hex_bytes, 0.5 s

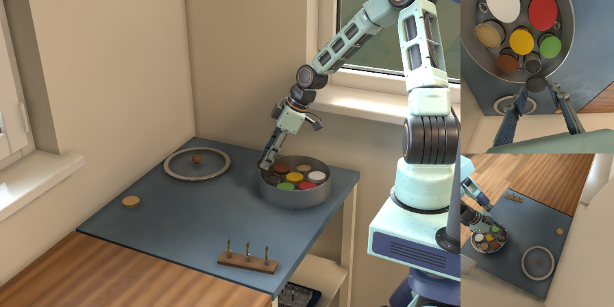R 66 872 1597, -46 89 4, -7 1 -100, 50. Base. Camera 990, -2 47 88, 100 5 0

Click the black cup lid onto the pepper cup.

96E8198FE7B67FC786B48800800800
